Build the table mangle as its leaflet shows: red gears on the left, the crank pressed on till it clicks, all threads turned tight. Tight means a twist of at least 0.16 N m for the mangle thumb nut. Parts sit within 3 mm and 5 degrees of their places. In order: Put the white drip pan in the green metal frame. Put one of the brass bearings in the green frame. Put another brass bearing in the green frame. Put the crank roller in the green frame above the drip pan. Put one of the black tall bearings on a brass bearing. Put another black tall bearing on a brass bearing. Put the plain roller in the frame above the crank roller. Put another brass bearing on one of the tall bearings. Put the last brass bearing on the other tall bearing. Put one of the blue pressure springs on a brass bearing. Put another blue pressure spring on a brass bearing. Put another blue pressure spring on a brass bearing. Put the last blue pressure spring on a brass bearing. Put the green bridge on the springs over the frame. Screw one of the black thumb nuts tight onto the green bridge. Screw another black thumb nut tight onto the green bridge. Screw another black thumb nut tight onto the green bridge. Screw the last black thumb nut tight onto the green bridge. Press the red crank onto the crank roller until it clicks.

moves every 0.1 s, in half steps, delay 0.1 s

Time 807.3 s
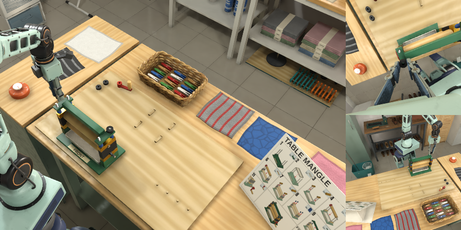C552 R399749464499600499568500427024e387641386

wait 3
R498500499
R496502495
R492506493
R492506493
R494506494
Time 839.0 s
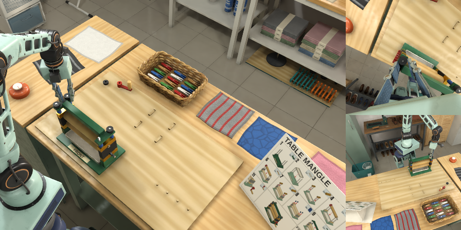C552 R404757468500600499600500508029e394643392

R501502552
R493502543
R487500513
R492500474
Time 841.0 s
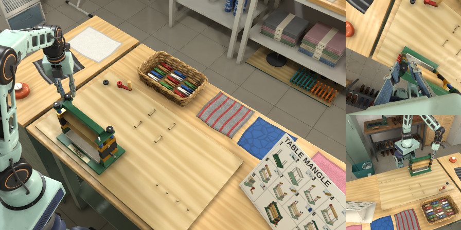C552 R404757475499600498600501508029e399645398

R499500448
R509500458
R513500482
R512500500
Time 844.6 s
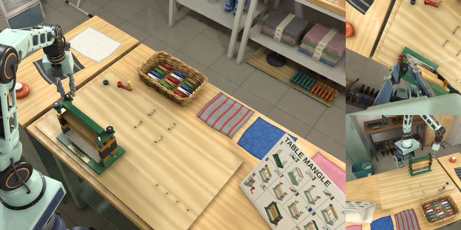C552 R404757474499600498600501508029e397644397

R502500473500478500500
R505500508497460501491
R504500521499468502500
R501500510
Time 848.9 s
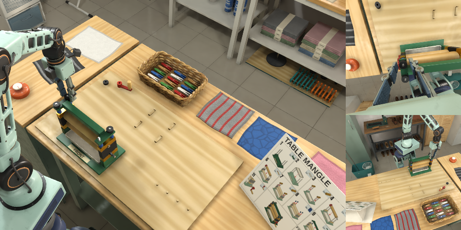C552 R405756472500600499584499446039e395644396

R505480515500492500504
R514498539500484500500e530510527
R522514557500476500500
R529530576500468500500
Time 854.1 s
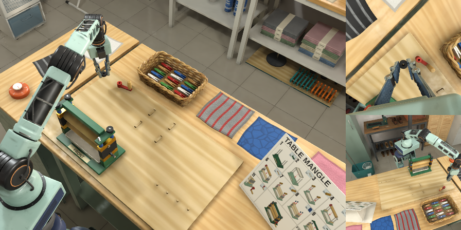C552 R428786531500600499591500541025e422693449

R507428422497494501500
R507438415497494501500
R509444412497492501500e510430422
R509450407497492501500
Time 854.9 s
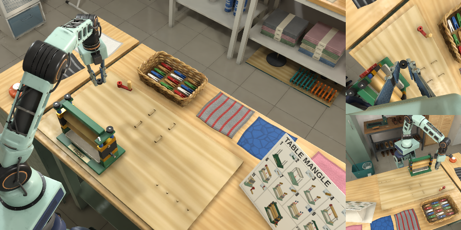C552 R432760493500600499586500552025e423659414

R509468400497492501500
R510470398497490501500
R511474397499490502500
R509476396497490501500
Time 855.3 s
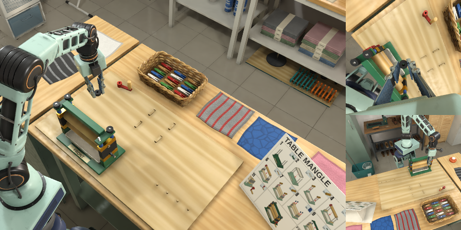C552 R434753471500600499582500557025e413648396

R509478396497490501500
R509482396497492501500
R511486397497492501500
R509488403497490501500
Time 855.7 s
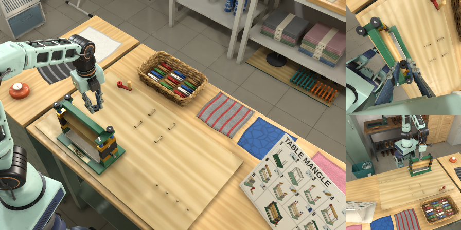C552 R436749446500600499578501563025e388641382

R508492409497492501500
R506498424497494501500e444504497
R507502439497494501500
R505508461
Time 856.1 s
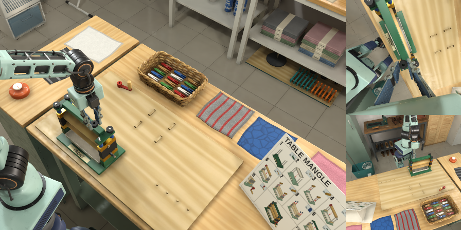C552 R437748430499600499574501567025e376641380

R503510479
R502506489500498500500
R499502497500498500500
R500500500
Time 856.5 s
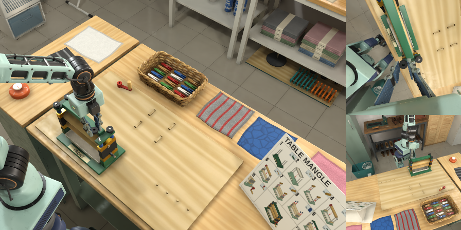C552 R438749426499600499573502568025e374642380

hold
hold
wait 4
R501502498
R504504498
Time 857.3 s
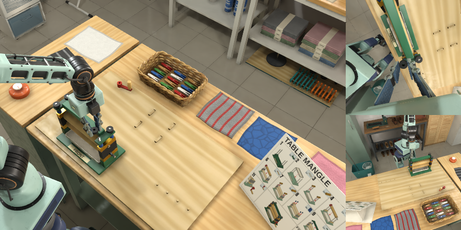C552 R438749426499600499573502568025e374642380

R508506495
R509508493
R507508492
R506506494
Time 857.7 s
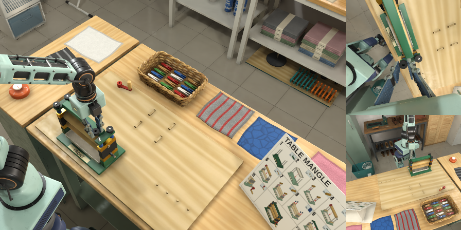C552 R439751425499600499573502568025e375641380

R508506495
R508508495
R506508494
R504510498
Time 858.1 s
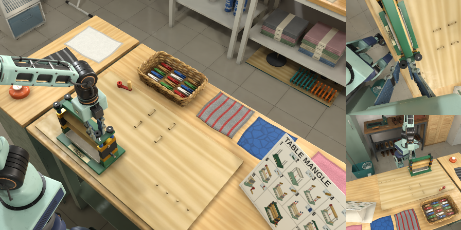C552 R441752424499600499573502568025e377641380

R501510498
R500510500
R500510500
R500512500
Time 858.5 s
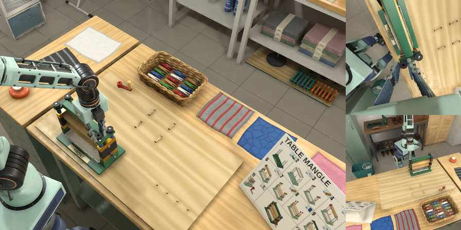C552 R441754423499600499573502568025e378641380

R500512500
R500512500
R502508501
R500500500
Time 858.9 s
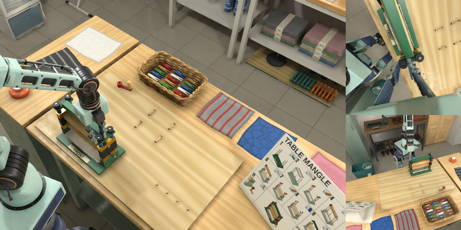C552 R441757423499600499573502568025e380641381

hold
hold
hold
hold
hold
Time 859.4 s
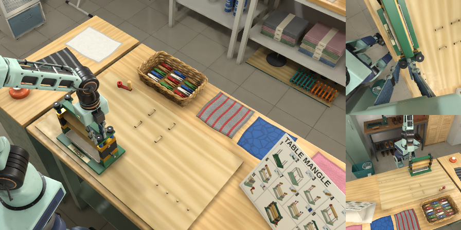C552 R441757423499600499573502568025e380641381

R502500501501536498500
R502502501501574498500
R502502501501586498500
R502502501500582500510
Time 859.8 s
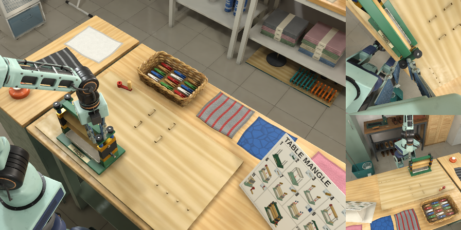C552 R441757423499600499592501539025e380641381

R502500501500552500504
R501500498
R504498486
R508500479
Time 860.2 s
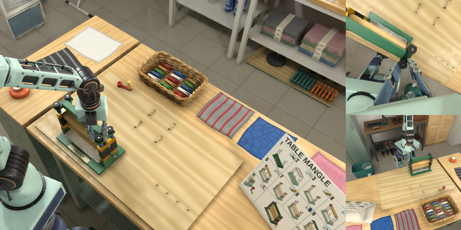C552 R442757422499600499600501508029e380641381

R505500510
R500500542501500498500
R492500540
R487500513
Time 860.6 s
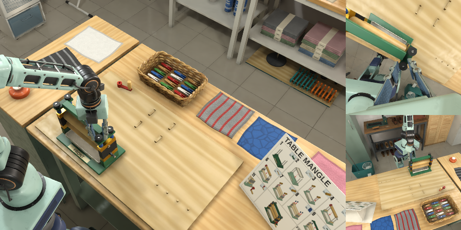C552 R441757426499600499600501508029e382641381

R490500473
R500500449
R509500458
R512500488
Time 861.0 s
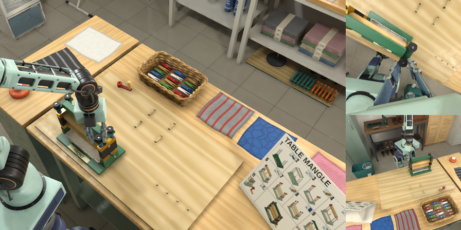C552 R441757420499600500600501509029e377641380

R509500528
R500500551
R493500543
R489500514
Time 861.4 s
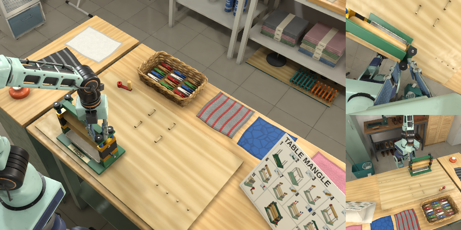C552 R441757426499600499600501509029e382641381

R492500474
R500500449e461502502
R509500459
R513500487
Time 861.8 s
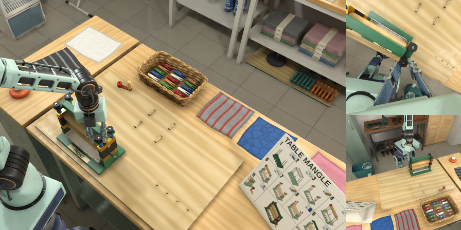C552 R441757420499600500600501508029e377641381

R509500528
R500502551
R493500543
R489500514
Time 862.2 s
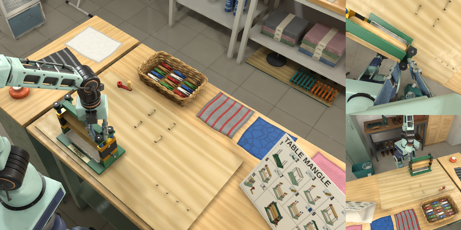C552 R441757426499600499600501509029e382641381

R492500474
R500500449
R509500458
R513500487
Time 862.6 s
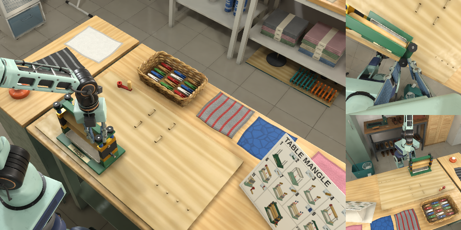C552 R441757420499600500600501509029e378641381

R509500528
R499500553
R493500543
R488500512
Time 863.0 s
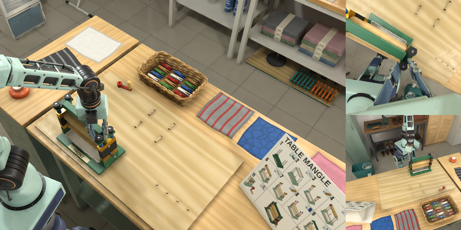C552 R441757427499600498600501509029e383641381

R490500473
R500500449
R509500458
R513500487
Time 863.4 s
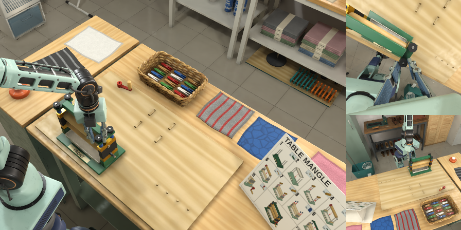C552 R441757420499600500600501509029e377641381

R509500528
R499502553
R493500543
R489500514
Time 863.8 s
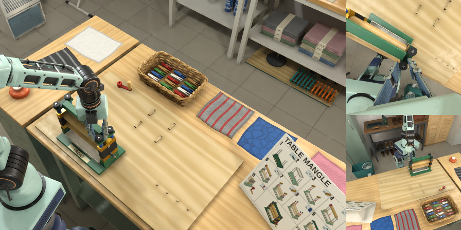C552 R441757426499600499600501509029e382641381

R491500472
R500500449
R509500458
R513500489
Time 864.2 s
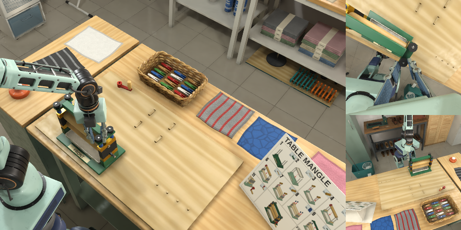C552 R441757420499600500600501509029e378641380

R511500528
R500500551
R493500543
R489500514
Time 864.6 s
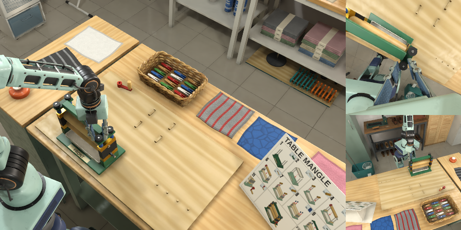C552 R441757427499600499600501509029e383641381

R490500473e467502504
R500500449e463502503
R508500456e485502502
R513500487
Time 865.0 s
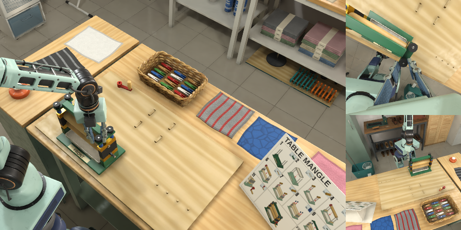C552 R441757420499600500600501509029e377641381

R510500527
R500500554
R493500543
R489500514
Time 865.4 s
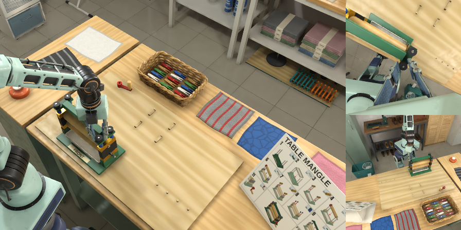C552 R441757426499600499600501509029e382641381

R490500473
R500500449
R507500457
R513500482
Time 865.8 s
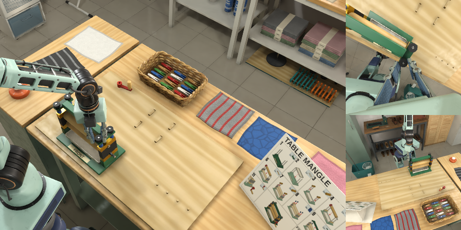C552 R441757420499600500600501509029e378641381

R513500498
hold
R504500500
hold
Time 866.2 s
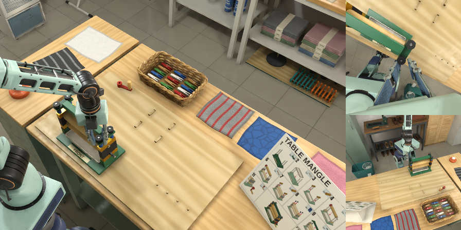C552 R442757420499600499600501509030e379641381

R504500505
R503500530
R500500554
R497500545
R491500515
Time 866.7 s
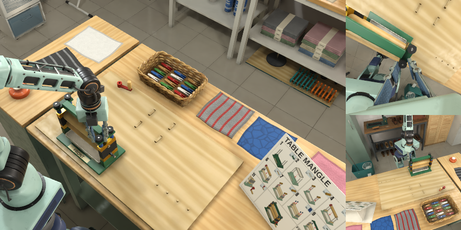C552 R442757424498600499600502509030e382641381

R492500474
R500500449
R509500458
R513500489
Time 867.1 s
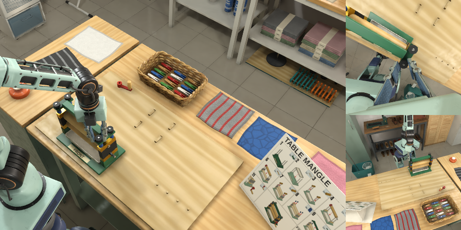C552 R441757420499600499600501509029e378641381

R510500530
R500502554
R494500545
R491500515
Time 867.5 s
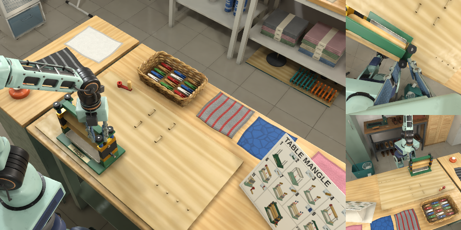C552 R442757424498600499600502509030e383641381

R492500474
R500500449
R510500460
R513500489499500502500
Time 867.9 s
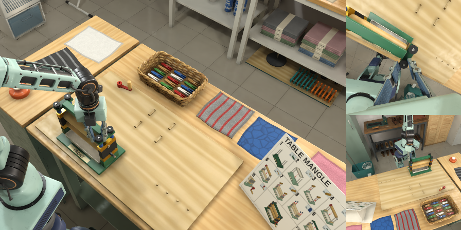C552 R441757420499600499600501509029e378641380

R510500530
R500500554
R495500544
R491500515
